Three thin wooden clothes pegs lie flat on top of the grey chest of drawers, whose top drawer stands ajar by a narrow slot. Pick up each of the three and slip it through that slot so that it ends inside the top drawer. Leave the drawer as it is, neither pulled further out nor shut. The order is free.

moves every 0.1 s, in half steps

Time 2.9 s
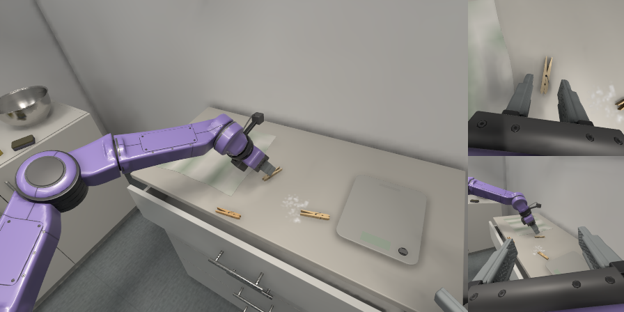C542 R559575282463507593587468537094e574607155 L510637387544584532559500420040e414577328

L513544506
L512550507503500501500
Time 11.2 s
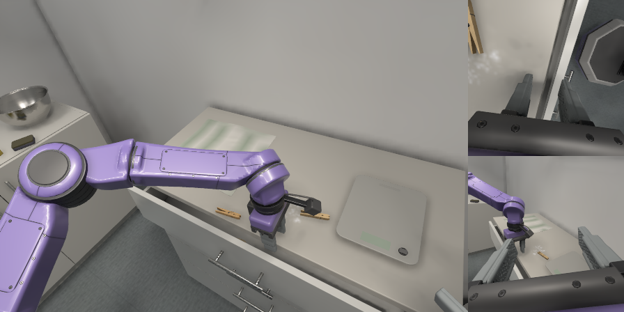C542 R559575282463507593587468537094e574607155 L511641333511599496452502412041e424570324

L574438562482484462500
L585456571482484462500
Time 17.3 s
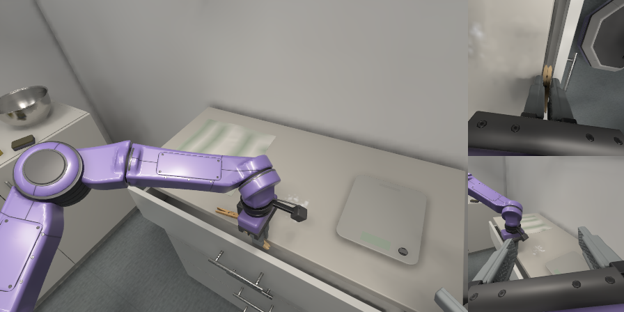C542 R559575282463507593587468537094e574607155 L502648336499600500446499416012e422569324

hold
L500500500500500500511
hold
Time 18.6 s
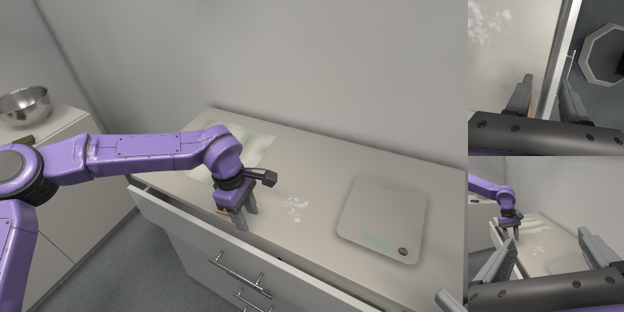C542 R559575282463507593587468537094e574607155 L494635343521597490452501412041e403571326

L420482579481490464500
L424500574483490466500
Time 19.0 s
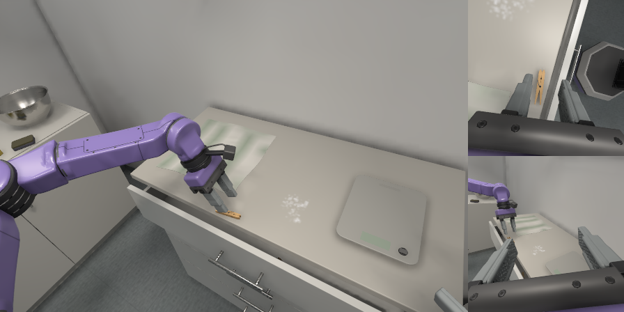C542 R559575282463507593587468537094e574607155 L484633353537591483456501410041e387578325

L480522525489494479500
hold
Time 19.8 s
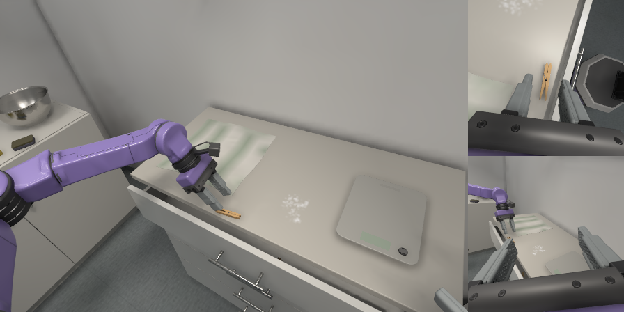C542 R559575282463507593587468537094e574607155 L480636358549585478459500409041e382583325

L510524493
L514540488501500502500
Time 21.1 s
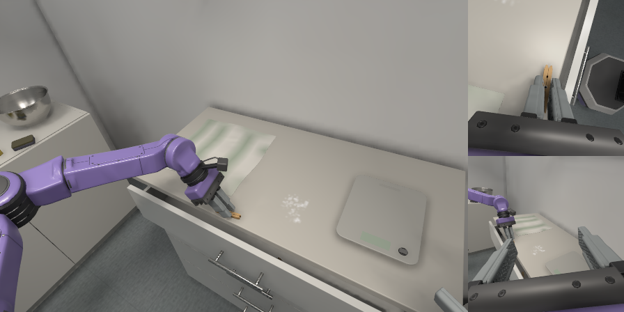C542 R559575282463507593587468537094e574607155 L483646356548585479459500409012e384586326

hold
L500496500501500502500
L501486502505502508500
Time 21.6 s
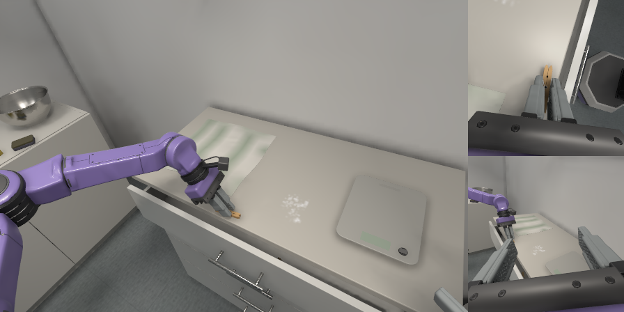C542 R559575282463507593587468537094e574607155 L483645356545587480459500409012e385584326

L487438494519510536500
L472444487522512541500
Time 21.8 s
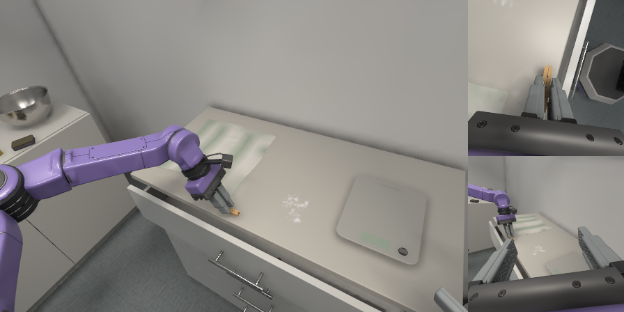C542 R559575282463507593587468537094e574607155 L482640355538591483456501410012e388580326

L459462481521512543500
L459494481521512543500
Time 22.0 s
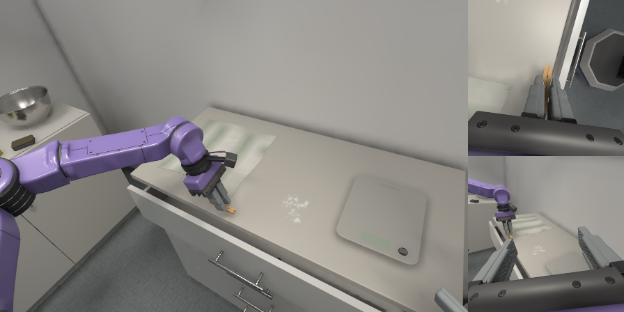C542 R559575282463507593587468537094e574607155 L480636354527596487453501412012e390575325

L466518484523510542500
L479528490521510539500
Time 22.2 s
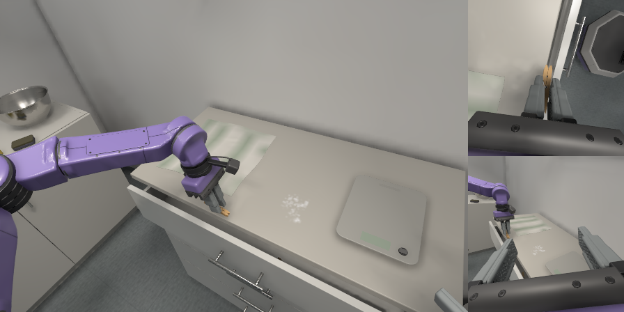C542 R559575282463507593587468537094e574607155 L476637353515598492451501413012e391572324

L491524494517508534500
L498514497513506523500
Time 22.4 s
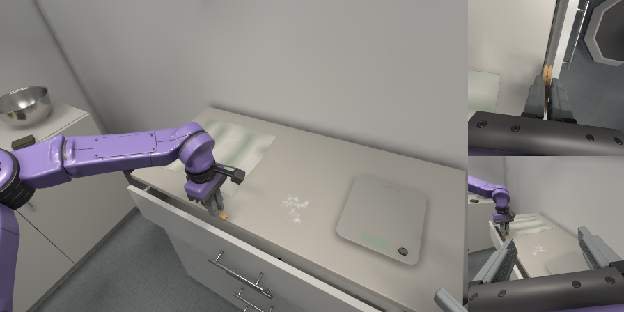C542 R559575282463507593587468537094e574607155 L475639352506600497448500414012e395570324

hold
L500502500
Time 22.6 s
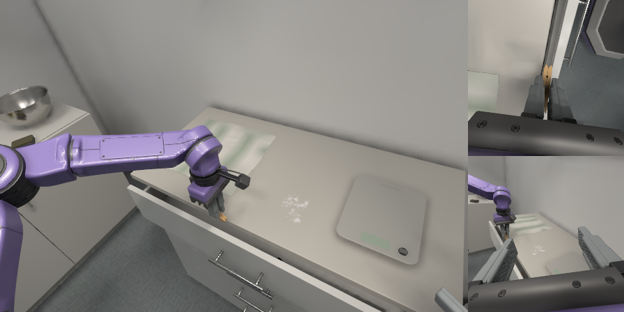C542 R559575282463507593587468537094e574607155 L475640352501600500447500415012e398569324

hold
hold
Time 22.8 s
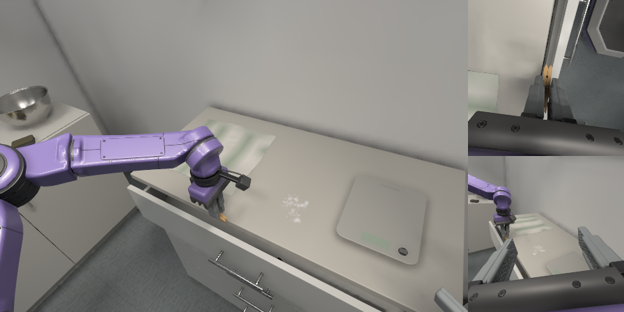C542 R559575282463507593587468537094e574607155 L475640352500600500447500415012e398568324

hold
L502512499498502501500
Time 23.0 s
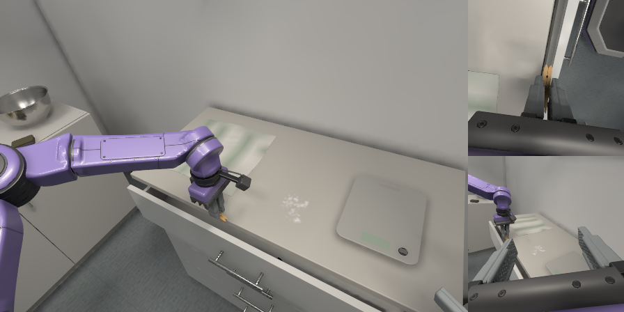C542 R559575282463507593587468537094e574607155 L475640352500600500447500415012e398568324

L502522499
L500534500
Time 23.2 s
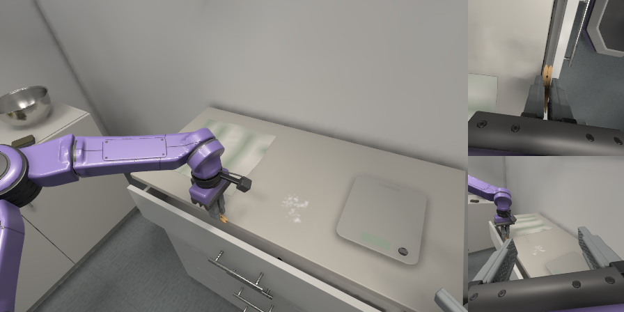C542 R559575282463507593587468537094e574607155 L476642352500600500447500415012e398569324

L501538502
L500534500
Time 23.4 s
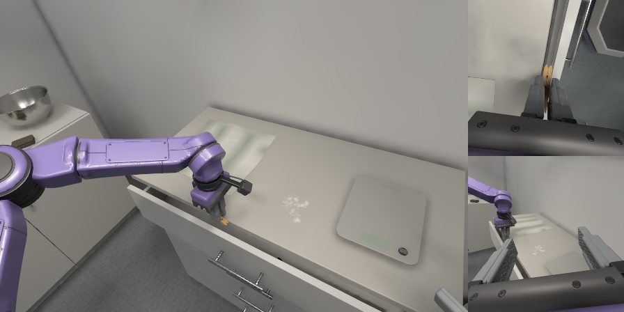C542 R559575282463507593587468537094e574607155 L476645352499600500447499415012e399570325

L500526500
L500516500
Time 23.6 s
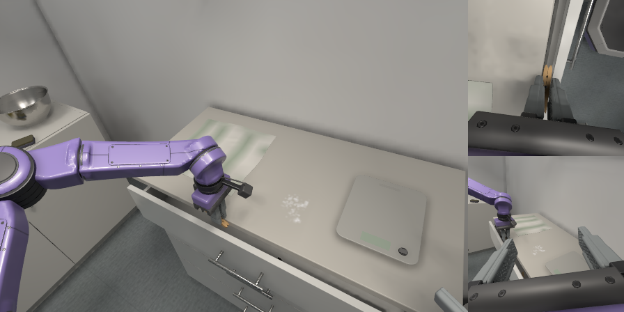C542 R559575282463507593587468537094e574607155 L476647352499600500446499416012e399571325

hold
hold
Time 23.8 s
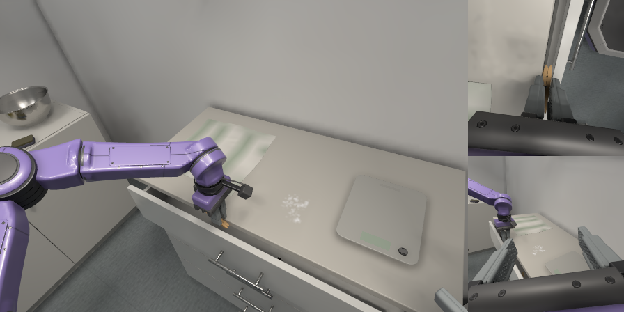C542 R559575282463507593587468537094e574607155 L476648352499600500447499415012e399571325

hold
hold
L500498500500500500511
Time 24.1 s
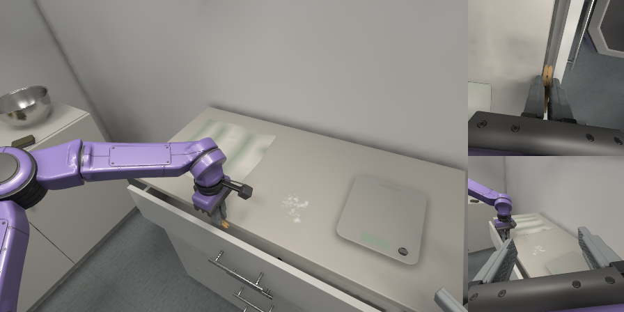C542 R559575282463507593587468537094e574607155 L476648352500600500447499415012e399571325

hold
hold
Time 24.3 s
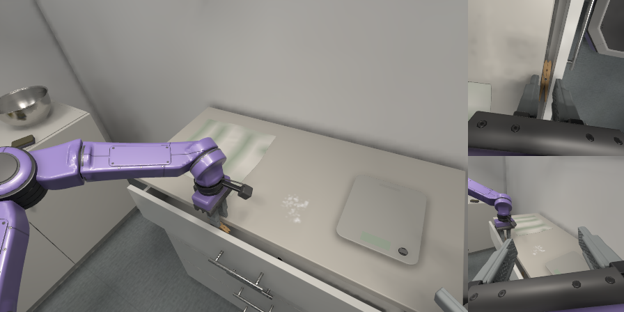C542 R559575282463507593587468537094e574607155 L476648352500600500447499415023e399571325

L500500500
L500498500499500498540
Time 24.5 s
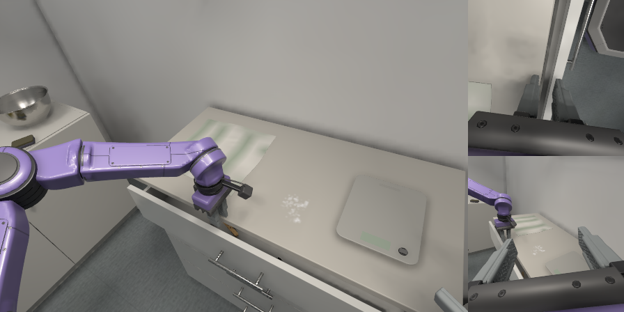C542 R559575282463507593587468537094e574607155 L476648352500600500447499415023e399571325

L500488500495500492540
L499472498490500485518
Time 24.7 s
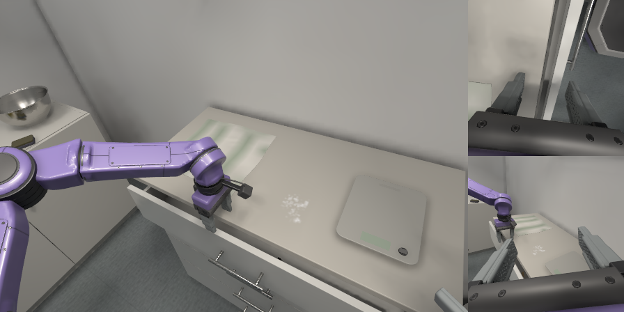C542 R559575282463507593587468537094e574607155 L476647352500600499447499415063e399572325

L491446501485500477500
L482424505483500470500
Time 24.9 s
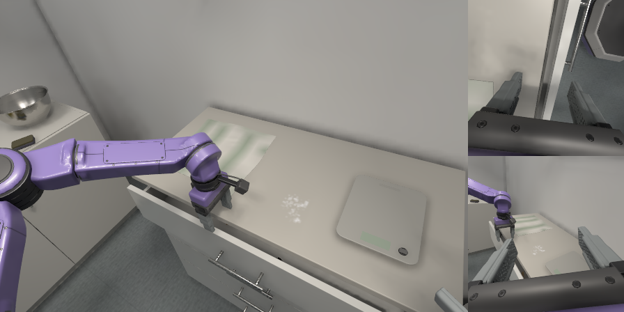C542 R559575282463507593587468537094e574607155 L476644352505600496447499415070e396572325

L471410510480500465500
L458406513479500464500
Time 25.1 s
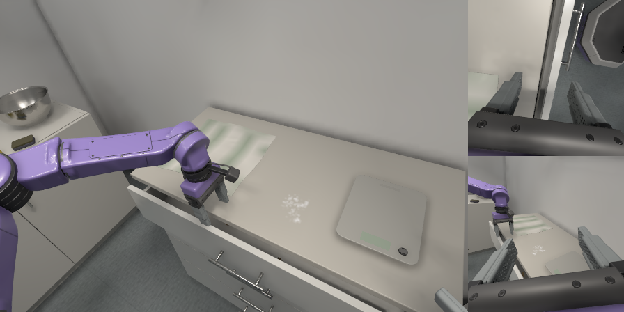C542 R559575282463507593587468537094e574607155 L474639352512599492447500415070e390572324

L452412515476500463500
L450420516477498465500
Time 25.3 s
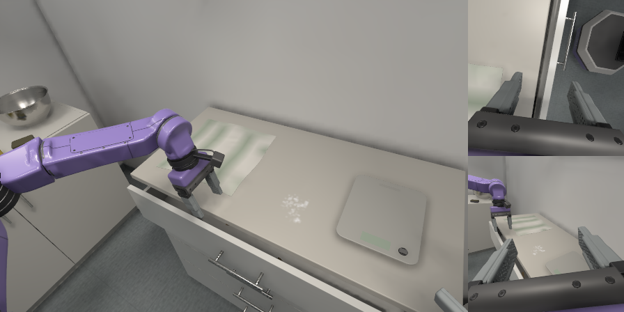C542 R559575282463507593587468537094e574607155 L470631354524596485447500415070e383574322

L459438515479500468500
L469456511483500473500
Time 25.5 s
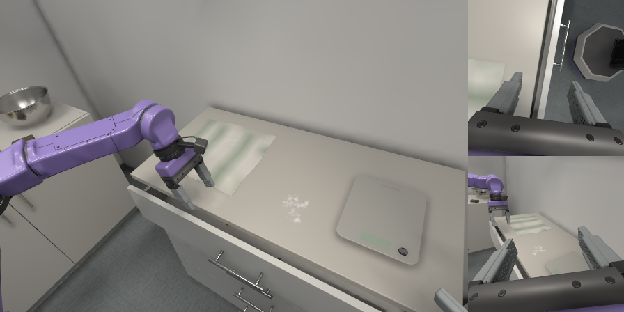C542 R559575282463507593587468537094e574607155 L467625355533592480447500415070e378576321

L483476506488500482500
L492488503
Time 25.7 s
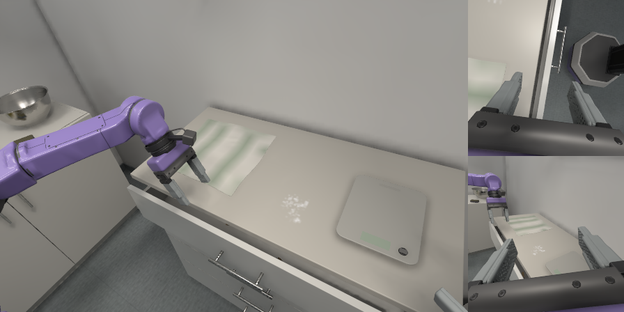C542 R559575282463507593587468537094e574607155 L465622355538589476447500415070e375577320

hold
hold
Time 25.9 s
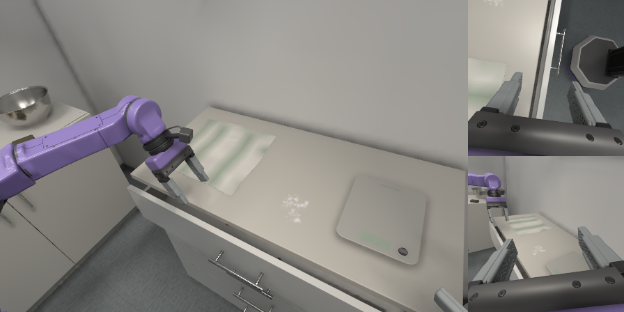C542 R559575282463507593587468537094e574607155 L464622356540588475447500415070e375578320

hold
hold
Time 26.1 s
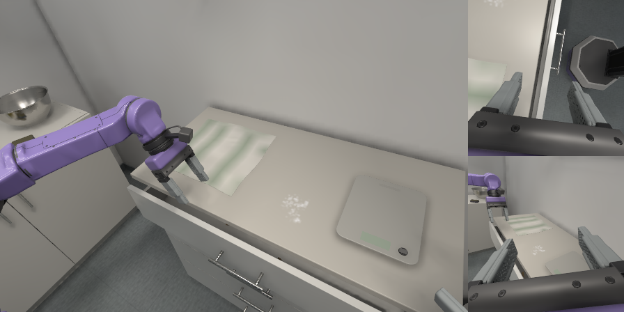C542 R559575282463507593587468537094e574607155 L464622356540588475447500415070e375578320

hold
hold
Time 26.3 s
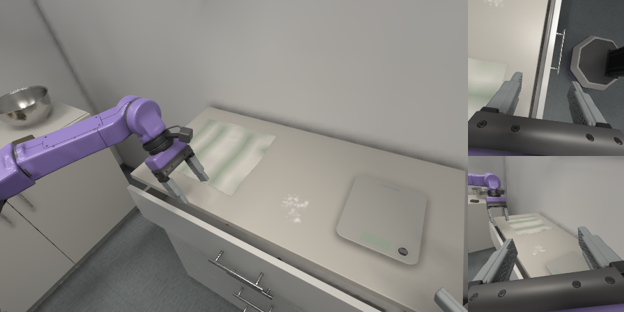C542 R559575282463507593587468537094e574607155 L464622356540588475447500415070e375578320

hold
hold
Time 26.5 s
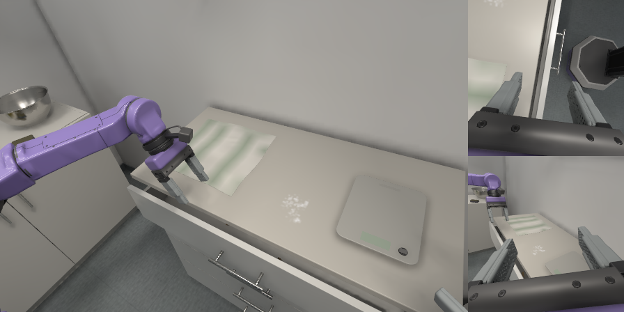C542 R559575282463507593587468537094e574607155 L464622356540588475447500415070e375578320

hold
hold
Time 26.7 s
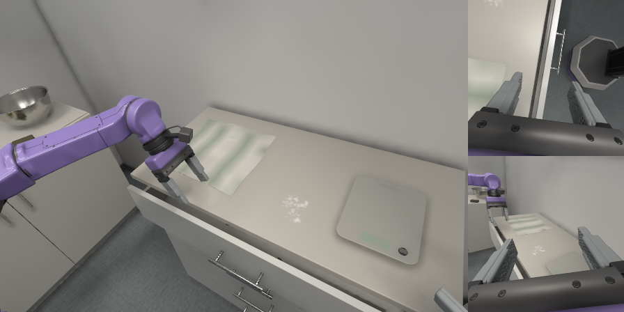C542 R559575282463507593587468537094e574607155 L464622356540588475447500415070e375578320

done
